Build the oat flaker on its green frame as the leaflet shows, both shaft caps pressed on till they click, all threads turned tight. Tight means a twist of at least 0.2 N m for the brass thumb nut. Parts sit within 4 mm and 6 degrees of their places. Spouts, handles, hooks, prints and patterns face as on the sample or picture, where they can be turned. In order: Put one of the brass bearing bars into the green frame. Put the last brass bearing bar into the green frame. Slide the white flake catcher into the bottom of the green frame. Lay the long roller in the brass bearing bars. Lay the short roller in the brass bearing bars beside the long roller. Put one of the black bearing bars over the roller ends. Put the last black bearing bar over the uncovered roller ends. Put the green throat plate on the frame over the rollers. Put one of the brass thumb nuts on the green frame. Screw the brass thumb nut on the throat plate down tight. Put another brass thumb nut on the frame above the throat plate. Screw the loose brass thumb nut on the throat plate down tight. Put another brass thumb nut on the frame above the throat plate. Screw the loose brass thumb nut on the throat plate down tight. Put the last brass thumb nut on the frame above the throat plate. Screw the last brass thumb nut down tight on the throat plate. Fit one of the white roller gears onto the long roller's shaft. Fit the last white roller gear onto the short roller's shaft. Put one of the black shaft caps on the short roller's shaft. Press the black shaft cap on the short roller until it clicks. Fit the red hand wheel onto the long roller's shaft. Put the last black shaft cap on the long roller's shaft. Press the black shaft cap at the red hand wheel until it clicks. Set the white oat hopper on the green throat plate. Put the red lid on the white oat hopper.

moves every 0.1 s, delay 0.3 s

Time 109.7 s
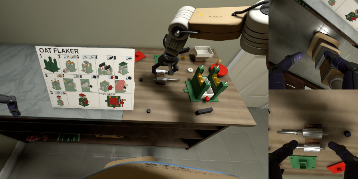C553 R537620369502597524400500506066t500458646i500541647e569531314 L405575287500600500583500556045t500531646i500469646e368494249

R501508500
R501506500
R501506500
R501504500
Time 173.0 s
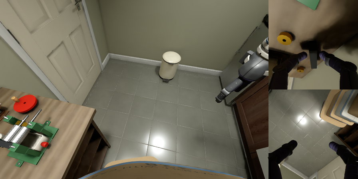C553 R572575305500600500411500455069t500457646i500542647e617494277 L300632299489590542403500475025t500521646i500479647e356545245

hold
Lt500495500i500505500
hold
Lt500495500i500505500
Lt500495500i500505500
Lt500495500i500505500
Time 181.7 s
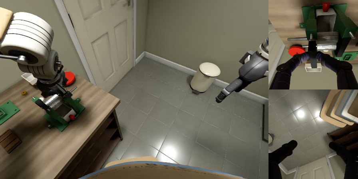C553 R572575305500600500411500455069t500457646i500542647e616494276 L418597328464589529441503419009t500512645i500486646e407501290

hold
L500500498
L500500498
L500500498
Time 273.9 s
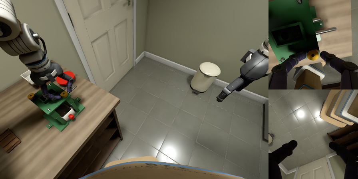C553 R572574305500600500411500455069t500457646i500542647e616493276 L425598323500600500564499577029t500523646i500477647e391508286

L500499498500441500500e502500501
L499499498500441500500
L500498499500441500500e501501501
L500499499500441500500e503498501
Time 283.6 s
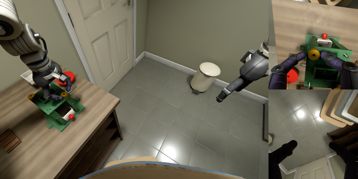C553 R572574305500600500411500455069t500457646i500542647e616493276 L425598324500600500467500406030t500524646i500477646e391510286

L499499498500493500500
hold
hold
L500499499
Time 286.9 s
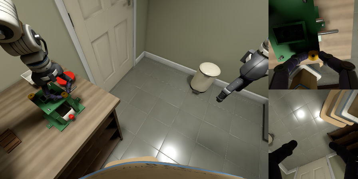C553 R572574305500600500411500455069t500457646i500542647e616493276 L425598323500600500579500561019t500518645i500483646e393503285

L500498499500558500500
L499498499500558500500
L500499499500558500500
L500499499500554500500t500485494i500521491
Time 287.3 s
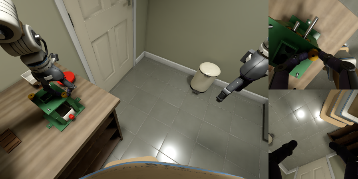C553 R572574305500600500411500455069t500457646i500542647e616493276 L425599323500600500600500494019t500518646i500482646e393504286

L500498499500536500500t500486494i500520491
Li500520492
Lt500486495i500519492
hold
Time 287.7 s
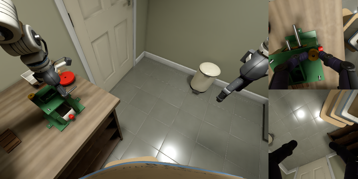C553 R572574305500600500411500455069t500457646i500542647e616493276 L425599324500600500566500425019t500518646i500483646e395501285

Lt500489496i500515494
L500499499500498500500t500496499i500505499
L500499499500494500500t500501500i500499500
L500499499500483500500t500503500i500497500
L499499499500470499500t500503500i500497500
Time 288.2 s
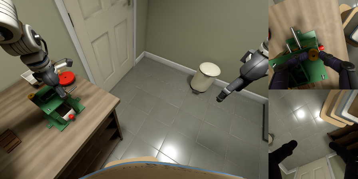C553 R572574305500600500411500455069t500457646i500542647e616493276 L425599324500600500563500423020t500519646i500482646e395501285

L499499499500458500500
L499499498500448500500
L499499498500444500500t500501500i500499500
L499499498501441500500i500498500
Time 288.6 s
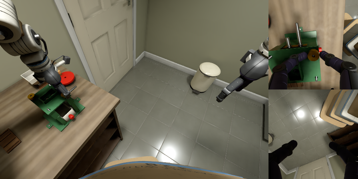C553 R572574305500600500411500455069t500457646i500542647e616493276 L425598324500600500584500445026t500522646i500479646e394502285

L500499498500441500500
L500499498500442500500t500501500
L499499498500442500500
L499499498500442500500
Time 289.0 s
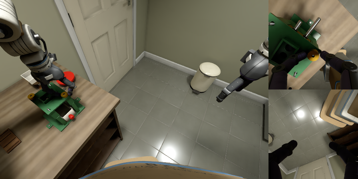C553 R572574305500600500411500455069t500457646i500542647e616493276 L425598324500600500597500523028t500523646i500478646e392506286

L500499499500442500500e502499501
L500499499500442500500
L500498499500442500500e502500501
L499499498500441500500e502500501
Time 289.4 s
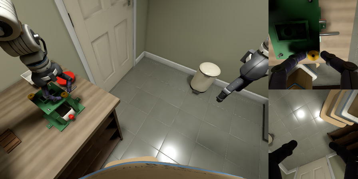C553 R572574305500600500411500455069t500457646i500542647e616493276 L425599323500600500539500592030t500524646i500477646e390510286

L500499499500442500500
L500499499500443500500e502499501
L500499499500442500500
L500499499500441500500e501500501
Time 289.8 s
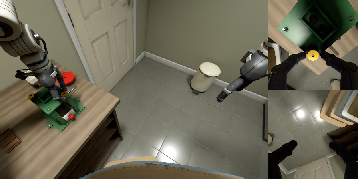C553 R572574305500600500411500455069t500457646i500542647e616493276 L425598323500600500467500595030t500524646i500477646e390509286

L499499499500441500500e502499501
L499499498500443500500
L500499498500442500500e501502501
L500499499500442499500e501499500
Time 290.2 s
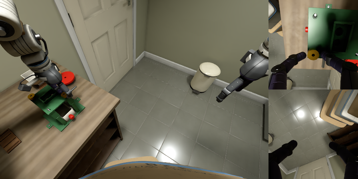C553 R572574305500600500411500455069t500457646i500542647e616494276 L425599324500600500408500540030t500524646i500477646e391510287

L499499499500442500500
L499498499500442500500e502499501
L500499499501443500500
L500499498501443500500e501499500
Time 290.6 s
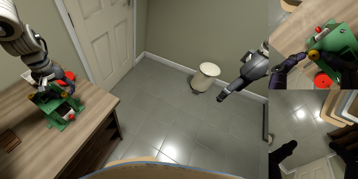C553 R572574305500600500411500455069t500457646i500542647e616493276 L425599324500600500409500458030t500524646i500477646e391509286

L499499498500441500500e501499500
L499498499500446499500
L499499499500464500500
hold
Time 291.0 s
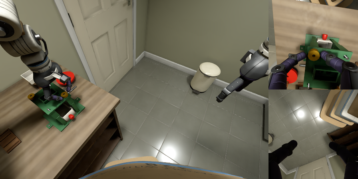C553 R572574305500600500411500455069t500457646i500542647e616493276 L425599324500600500479500402030t500524646i500477646e391509286

L500499498500498500500
hold
Lt500494500i500504501
L499499499500501500500
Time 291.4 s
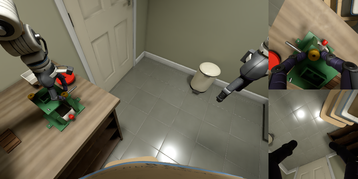C553 R572574305500600500411500455069t500457646i500542647e616493276 L425599324500600500511500401030t500524646i500477646e390510287

L499499499500503500500t500494500i500504500
L499499499500506500500t500500499i500506500
L499499499500511500500t500490496i500513495
L499499499501523500500t500478490i500529486
L500499498501536500500t500468483i500541474e503493499
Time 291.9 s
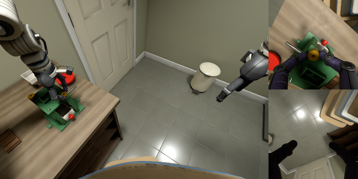C553 R572574305500600500411500455069t500457646i500542647e616493276 L425598324500600500509500400024t500520647i500480647e390510287

L500498498500546500500t500468483i500540474
L500498499500553500500i500541474
L500498499500557500500
L500498499500558500500e507490500
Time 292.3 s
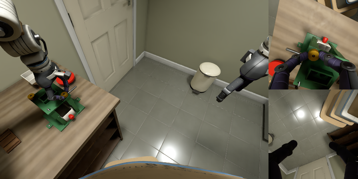C553 R572574305500600500411500455069t500457646i500542647e616493276 L425599323500600500477500403018t500518645i500483646e391509286

L500498499500557500500
L500498499500556500500
L500498499500557500500e502500501
L500498499500558500500
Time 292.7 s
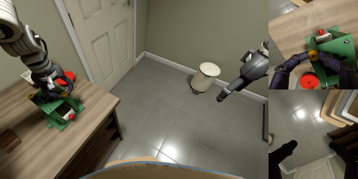C553 R572574305500600500411500455069t500457646i500542647e616493276 L425599323500600500410500457018t500518645i500483646e393505286

L500498499501556500500e500502501
L501498499501558500500
L500498499500558500500e501502501
L500498499500556500500
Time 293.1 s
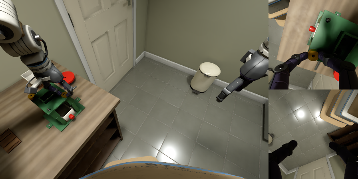C553 R572574305500600500411500455069t500457646i500542647e616493276 L425599323500600500404500527017t500517645i500483646e393504286

L501498499500557500500e501501501
L501498499501558500500
L500498499501557500500e502500501
L500498498500556500500e501502502
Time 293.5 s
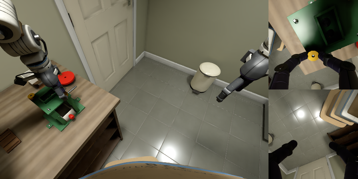C553 R572574305500600500411500455069t500457646i500542647e616493276 L425599323500600500454500589017t500517645i500483646e393504285

L500498499500558500500
L500498499501557500500e500502501
L500498498501551500500
L500498499500544500500
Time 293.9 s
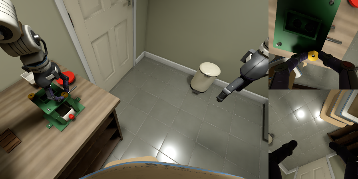C553 R572574305500600500411500455069t500457646i500542647e616493276 L425599323500600500544500590017t500517645i500483646e393504286

L500498499500538500500
L500498499501530500500e499504501
L500498499501518500500
hold
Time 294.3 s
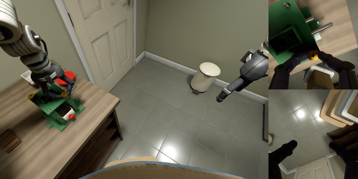C553 R572574305500600500411500455069t500457646i500542647e616493276 L425599323500600500588500547017t500517645i500483646e393504286

hold
hold
hold
Lt500478490i500533482
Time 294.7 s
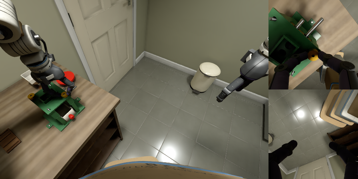C553 R572574305500600500411500455069t500457646i500542647e616493276 L425599323500600500598500521017t500517645i500483646e393504286

Lt500492497i500512496
Lt500501500i500499500
Lt500503500i500497500
Lt500503500i500497500
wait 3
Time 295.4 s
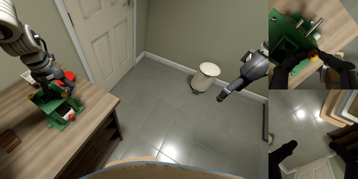C553 R572574305500600500411500455069t500457646i500542647e616493276 L425599324500600500598500521022t500519645i500480646e393504285

L499499498
Lt500501500
Lt500502500i500499500
hold
hold
Li500499500
Lt500501501
hold
L500500498
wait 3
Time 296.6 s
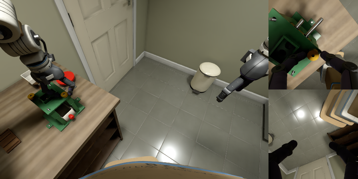C553 R572574305500600500411500455069t500457646i500542647e616493276 L425599323500600500598500520030t500524646i500477647e393504285

L499489499500499500500t500502500i500498500
L496479497500495500500
L482477491500484500500
L466481484500471500500
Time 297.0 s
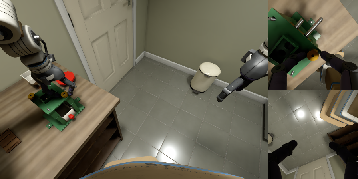C553 R572574305500600500411500455069t500457646i500542647e616493276 L425598323500600500598500521030t500524646i500477647e393504285

L455487481500460500500
L451491479499453500500
L452495479499449500500
L455497480500449500500
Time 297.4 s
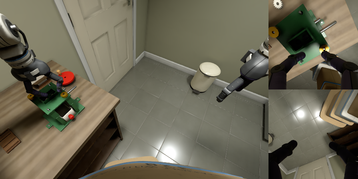C553 R572574305500600500411500455069t500457646i500542647e616493276 L413590319500600501583499555034t500526646i500475647e382501277

L460500482500450500500
L462502483499450500500e482508479
L462505483499448501500
L464509484499449501500
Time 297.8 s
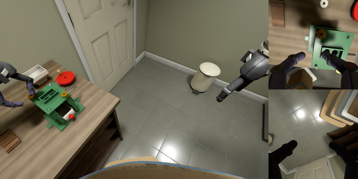C553 R572574305500600500411500455069t500457646i500542647e616493276 L395589311501600501525499597034t500526646i500475647e369506265

L465513484500448501500
L466515485500449500500
L467518485500449500500
L468521486500449500500e492514488
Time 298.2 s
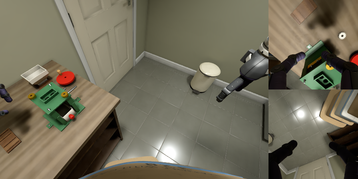C553 R572574305500600500411500455069t500457646i500542647e616493276 L381592306501600500462500592034t500526646i500475647e364509258

L468524485499449501500
L468525486500449501500
L467528485500450501500
L464529484500451500500
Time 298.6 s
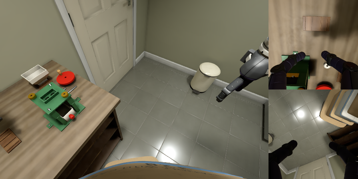C553 R572574305500600500411500455069t500457646i500542647e616493276 L367601301501600500409501541034t500526646i500475647e358517251

L464529483500456500500
L467526485501463501500
L475520489501475501500
L483513492500484501500
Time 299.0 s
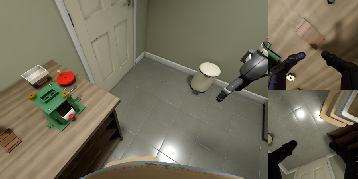C553 R572574305500600500411500455069t500457646i500542647e617493276 L350615294501600500407501464034t500526646i500475647e355526245

L493505495500493501500
L499500498
hold
hold
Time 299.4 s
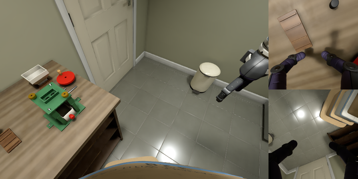C553 R572574305500600500411500455069t500457646i500542647e617493276 L342622291501600500419500441034t500526646i500475647e355529244

hold
hold
L502498499
L503498500
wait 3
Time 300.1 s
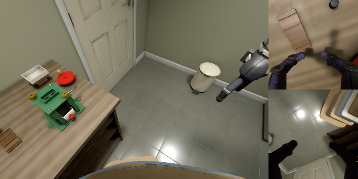C553 R572574305500600500411500455069t500457646i500542647e617493276 L342622291500600500419500441034t500526646i500475647e355529243

B498502501
B493507505
B485515510
B476523516
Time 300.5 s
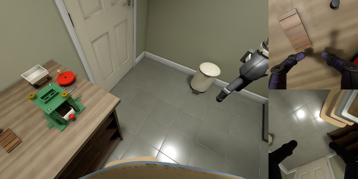C553 R572574305500600500411500455069t500457646i500542647e616493276 L342622291500600500419500441034t500526646i500475647e355529244

B469529520
B464534524
B461537526
B460537526
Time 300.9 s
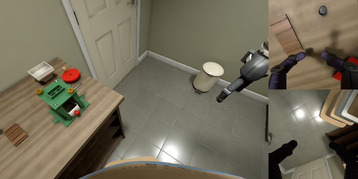C553 R571574304500600500410500455069t500457646i500542647e614493274 L342621290500600500419500441034t500526646i500475647e352529239

B460537526
B464534524
B469530521
B475524517
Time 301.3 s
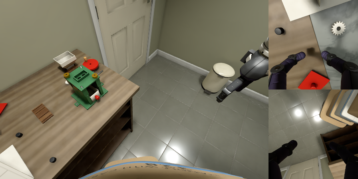C553 R572574305500600500411500455069t500457646i500542647e615493275 L342622291500600500419500441034t500526646i500475647e353529240

B483517512
B491509506
hold
hold
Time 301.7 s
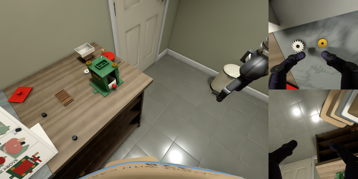C553 R572574305501600500411501455069t500457646i500542647e617494277 L343622292500600500419501441034t500526646i500475647e356529245

hold
hold
hold
hold
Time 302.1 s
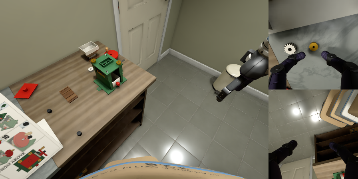C553 R572575305500600500410500455069t500457646i500542647e617494276 L343622291500600500419500441034t500526646i500475647e355529244

hold
hold
L502507499
L501516498
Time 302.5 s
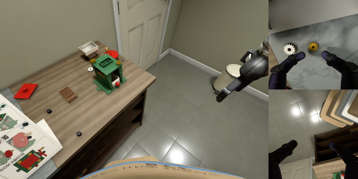C553 R572574305500600500411500455069t500457646i500542647e617493276 L342622291500600500419500441034t500526646i500475647e355529244

L501521498
L501521499e502512507
L502518499e501513505
L501513499
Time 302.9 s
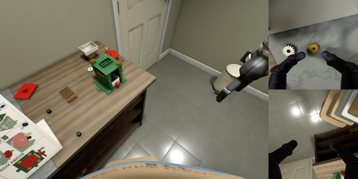C553 R572574305500600500411500455069t500457646i500542647e616493276 L342625291500600500419500441034t500526646i500475647e355530245

L501506499
L501501499
hold
hold
